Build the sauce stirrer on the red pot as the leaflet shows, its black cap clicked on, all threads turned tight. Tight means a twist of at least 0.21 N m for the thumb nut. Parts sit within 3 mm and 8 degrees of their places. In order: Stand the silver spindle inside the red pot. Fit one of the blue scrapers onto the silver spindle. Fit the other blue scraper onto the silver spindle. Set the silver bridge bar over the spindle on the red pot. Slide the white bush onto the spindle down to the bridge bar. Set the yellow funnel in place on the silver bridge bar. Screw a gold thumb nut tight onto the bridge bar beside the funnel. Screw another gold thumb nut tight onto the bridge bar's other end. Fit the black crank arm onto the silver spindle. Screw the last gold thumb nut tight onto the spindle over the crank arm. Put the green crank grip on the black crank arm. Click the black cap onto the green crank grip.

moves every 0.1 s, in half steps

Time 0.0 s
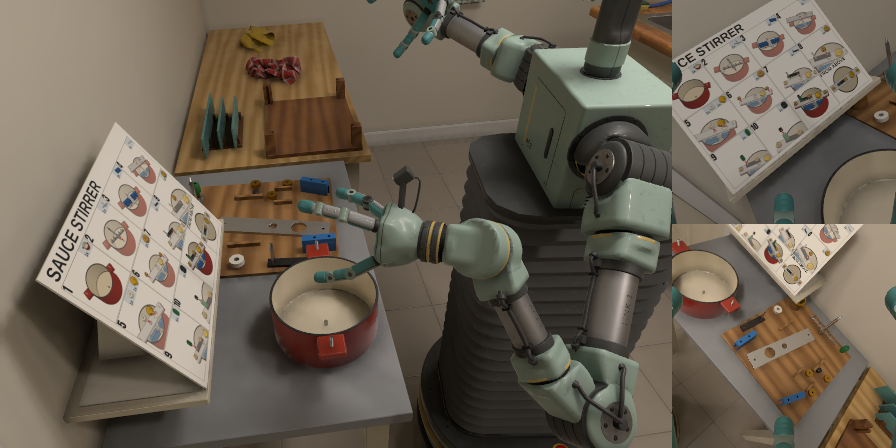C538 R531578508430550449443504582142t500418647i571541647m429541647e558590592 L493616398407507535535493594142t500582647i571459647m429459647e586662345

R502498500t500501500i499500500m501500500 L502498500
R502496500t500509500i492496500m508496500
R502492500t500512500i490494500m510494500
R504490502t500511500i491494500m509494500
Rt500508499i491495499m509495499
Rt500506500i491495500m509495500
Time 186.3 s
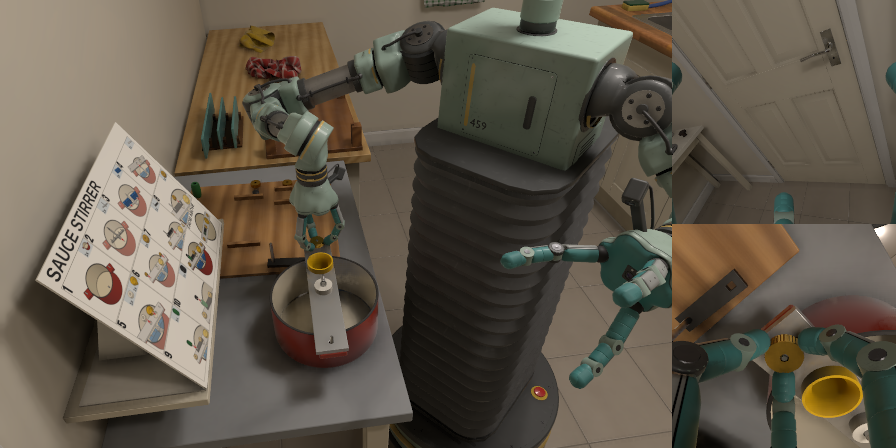C538 R486665449500600500543500410026t500480646i518510646m481511647e459619513 L559598337412507453453493588142t500582647i571459647m429459647e659644371

Rt500498500
Ri501501500
hold
R500498502500492500500t500499500
R500498502500456500500t500498500i501501500
R500496502500414500500m500500501
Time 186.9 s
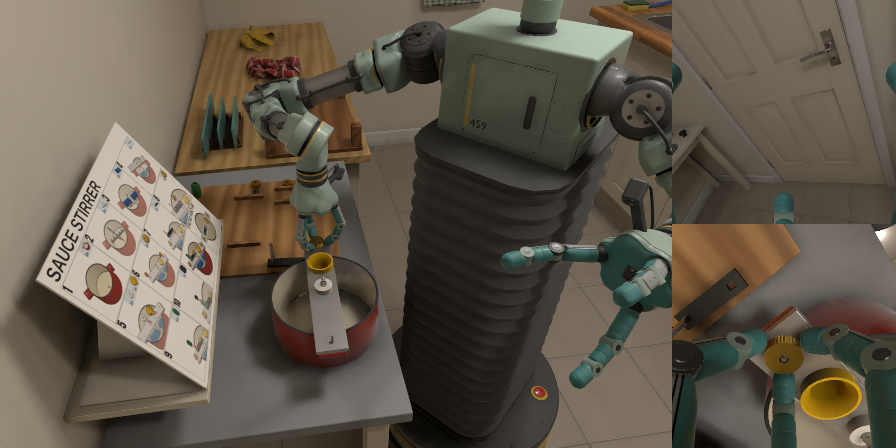C538 R486665449500600500549500413030t500477646i520511646m480511646e459619513 L559598337412507453453493588142t500582647i571459647m429459647e659644371

R500496502500384500500
R502496502500374500500i501501501m499501501
R502498502500372500500
R500498502500372500500
R500498502500370500500
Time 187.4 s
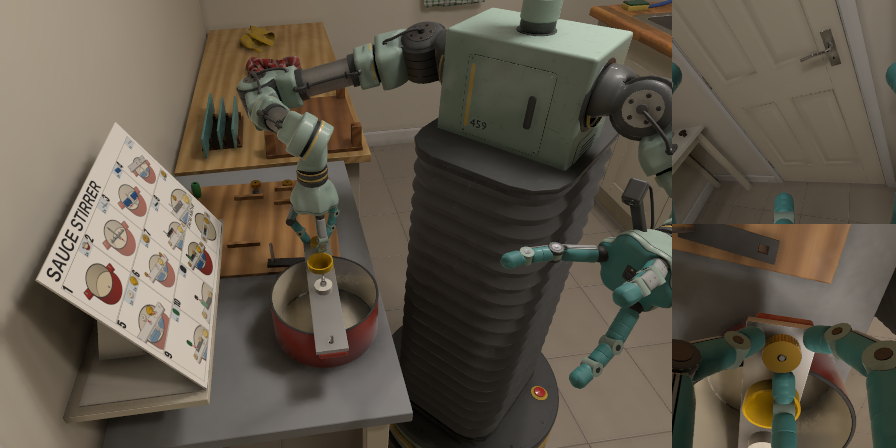C538 R486665449500600501597500477032t500476646i521512647m479512647e457611512 L559598337412507453453493588142t500582647i571459647m429459647e659644371

R500498502500370500500
R502498502500370500500
R502498502500372500500
R502496502500372500500
R500496502500372500500
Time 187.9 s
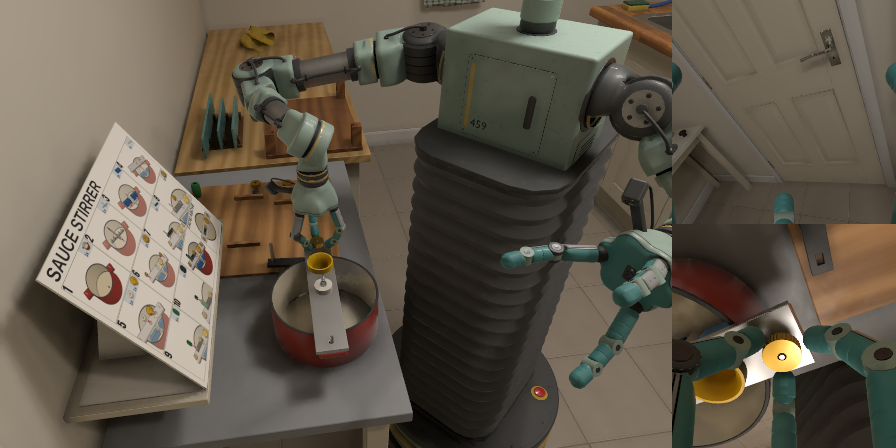C538 R486665449500600501567500575033t500476646i521512647m479512647e455604512 L559598337412507453453493588142t500582647i571459647m429459647e659644371

R500496502500370500500
R500498502500370498500
R500498502500370498500
R500498502500372500500
R502498502500372500500
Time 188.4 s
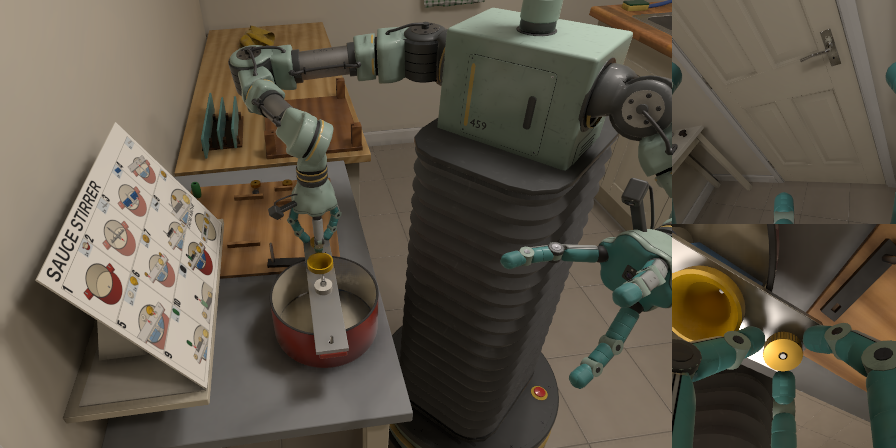C538 R486665449500600500475500597033t500476646i521512647m479512647e455597511 L559598337412507453453493588142t500582647i571459647m429459647e659644371

R502498502498370500500
R502498502500370500500e497464492
R500498502500370500500
R500496502500372500500
R500496502500372500500
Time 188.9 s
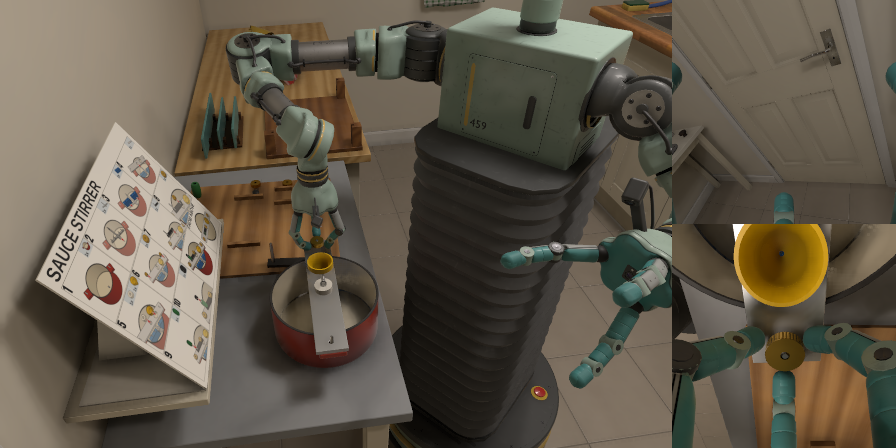C538 R486665449500600500406500533033t500476646i521512647m479512647e454590509 L559598337412507453453493588142t500582647i571459647m429459647e659644371

R502498502500372500500
R502498502500370500500
R502498502500370500500
R500498502500378500500
R500498502500414500500
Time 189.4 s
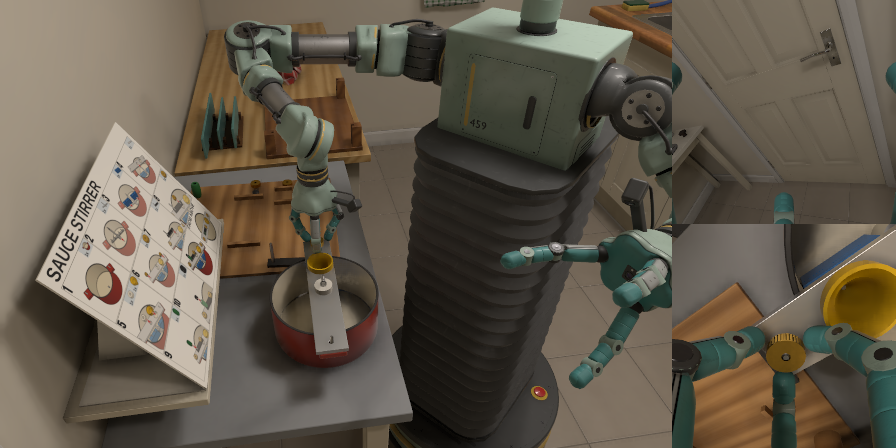C538 R486665449500600500420500441033t500476646i521512647m479512647e455584508 L559598337412507453453493588142t500582647i571459647m429459647e659644371

hold
hold
R500496502500498500500t500504500i496498500m504498500
Ri495497500m505497500
Rt500504501i495497500
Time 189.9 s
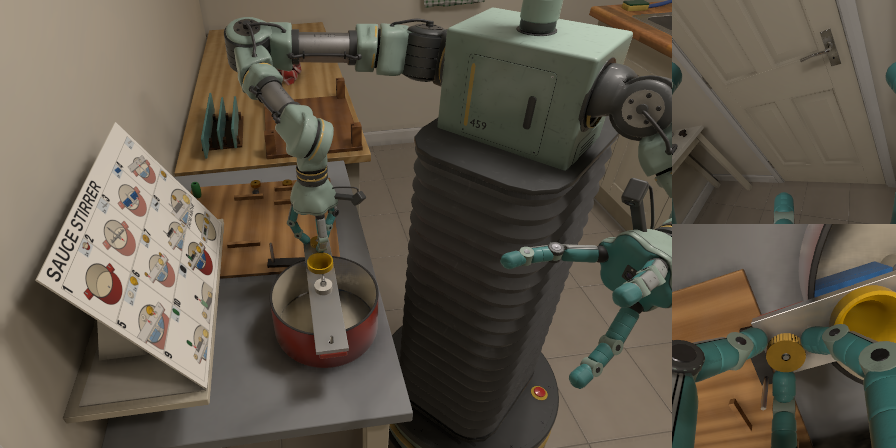C538 R486665449500600500433500426027t500479646i519511647m481511647e455583508 L559598337412507453453493588142t500582647i571459647m429459647e659644371

R502498502t500504500i499499499m505497499
Rt500502500m501500499
Rt500505498i491495496m507496497
Rt500508496i486492494m512493494
Rt500508496i485492494m513492494
Rt500508496
Rm513493494
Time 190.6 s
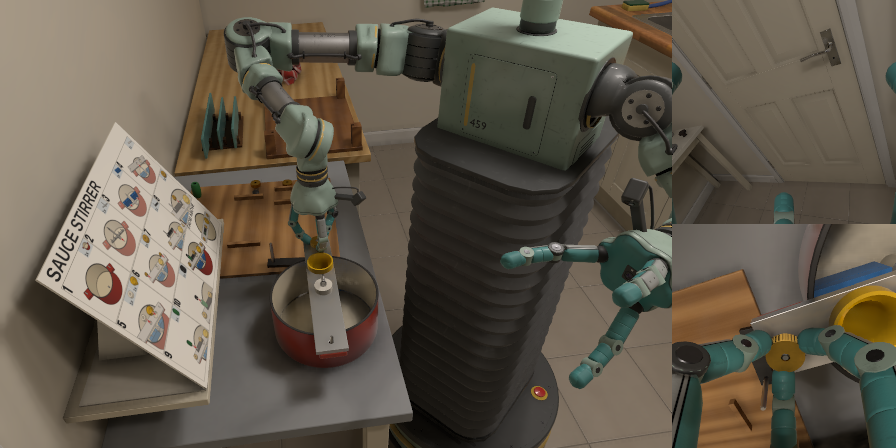C538 R486665449500600500432500426023t500481646i517510647m482510647e455583508 L559598337412507453453493588142t500582647i571459647m429459647e659644371

hold
hold
R500498502500544500500t500510496i484492492m516492492
R500498502500586500500t500511495i483491491m517491491
R502498502500618500500
R502498502500626500500
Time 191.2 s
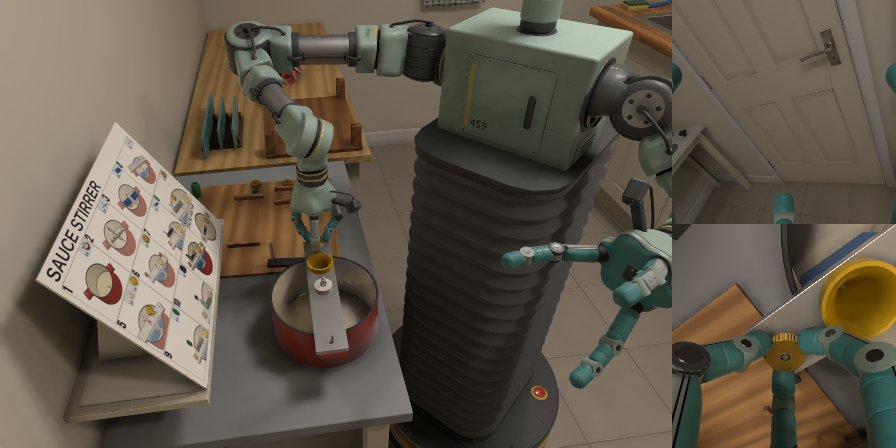C538 R486665449500600500409500458023t500482646i518509647m483509647e454585508 L559598337412507453453493588142t500582647i571459647m429459647e659644371

R502498502500628500500t500513494i480491489m518491490
R500498502500628500500t500514493i478489488m520489489
R500498502500628500500t500516492i476488486m522488487
R500496504500628500500
R500498504500628500500m522489487
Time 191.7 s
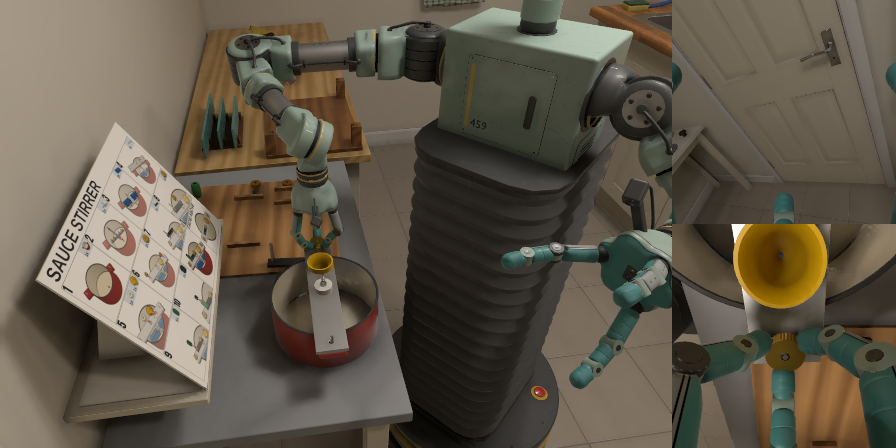C538 R486665449500600500414500551022t500482646i517509647m483509646e454592510 L559598337412507453453493588142t500582647i571459647m429459647e659644371

R500498504500628500500i476489486
R500498504500630500500e502520500
R500498504500630500500
R502496504500628500500
R502498504500628500500
